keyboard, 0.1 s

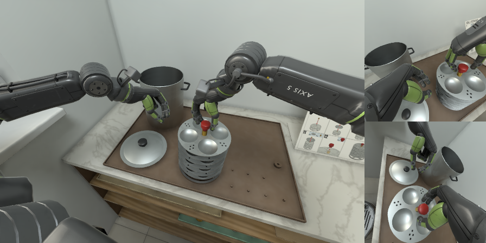R 75 335 353, 11 98 -14, -60 18 78, 40, tips 15 19 124, 24 74 125, 7 75 126, -10 40 66, -22 39 59. L -65 342 391, 45 87 -20, -40 0 -92, 12, tips 15 -33 125, 24 -60 125, 6 -60 125, -10 -40 66, -22 -39 59. Base. Camera 1440, 0 68 73, 100 0 0

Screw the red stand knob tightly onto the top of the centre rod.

R> x9
